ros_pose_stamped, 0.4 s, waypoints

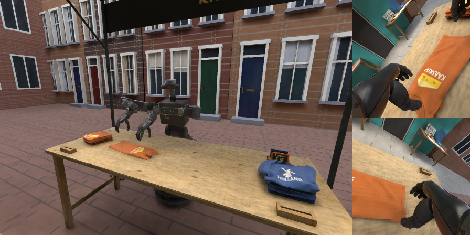R 555 -237 129, 0 0 -100, 87 -49 0, 71, tips 15 4 125, 21 90 126, 4 90 125, -13 90 122, -27 91 109. L 626 36 129, 0 1 -100, -85 53 0, 71, tips 15 -4 125, 21 -90 126, 4 -90 125, -13 -90 122, -27 -89 109. Base. Camera 1568 746 545, -88 -41 -22, -42 91 0
right_pose: {position: {x: 0.5549, y: -0.2365, z: 0.1288}, orientation: {x: -0.862, y: -0.506, z: 0.001, w: 0.001}}
right_gripper: {position: 0.0707}
right_thumb: {thumb_x: 0.0149, thumb_y: 0.0039, thumb_z: 0.1246}
right_index: {index_x: 0.0210, index_y: 0.0896, index_z: 0.1255}
right_middle: {middle_x: 0.0039, middle_y: 0.0896, middle_z: 0.1252}
right_ring: {ring_x: -0.0128, ring_y: 0.0903, ring_z: 0.1220}
right_little: {little_x: -0.0274, little_y: 0.0905, little_z: 0.1087}
left_pose: {position: {x: 0.6265, y: 0.0356, z: 0.1294}, orientation: {x: -0.485, y: 0.875, z: 0.004, w: 0.002}}
left_gripper: {position: 0.0709}
left_thumb: {thumb_x: 0.0150, thumb_y: -0.0039, thumb_z: 0.1245}
left_index: {index_x: 0.0211, index_y: -0.0898, index_z: 0.1257}
left_middle: {middle_x: 0.0040, middle_y: -0.0898, middle_z: 0.1255}
left_ring: {ring_x: -0.0129, ring_y: -0.0901, ring_z: 0.1221}
left_little: {little_x: -0.0271, little_y: -0.0893, little_z: 0.1091}
base: {forward: 0.0000, left: 0.0000, turn_left: 0.000}

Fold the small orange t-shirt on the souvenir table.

right_pose: {position: {x: 0.5805, y: -0.2225, z: 0.1004}, orientation: {x: -0.899, y: -0.438, z: 0.002, w: -0.001}}
right_gripper: {position: 0.0861}
right_thumb: {thumb_x: 0.0149, thumb_y: -0.0037, thumb_z: 0.1246}
right_index: {index_x: 0.0210, index_y: 0.0970, index_z: 0.1256}
right_middle: {middle_x: 0.0039, middle_y: 0.0974, middle_z: 0.1252}
right_ring: {ring_x: -0.0129, ring_y: 0.0979, ring_z: 0.1221}
right_little: {little_x: -0.0272, little_y: 0.0975, little_z: 0.1057}
left_pose: {position: {x: 0.6359, y: 0.0319, z: 0.1010}, orientation: {x: -0.386, y: 0.922, z: 0.000, w: 0.002}}
left_gripper: {position: 0.0860}
left_thumb: {thumb_x: 0.0150, thumb_y: 0.0036, thumb_z: 0.1245}
left_index: {index_x: 0.0211, index_y: -0.0970, index_z: 0.1257}
left_middle: {middle_x: 0.0041, middle_y: -0.0973, middle_z: 0.1255}
left_ring: {ring_x: -0.0129, ring_y: -0.0975, ring_z: 0.1211}
left_little: {little_x: -0.0283, little_y: -0.0980, little_z: 0.1058}
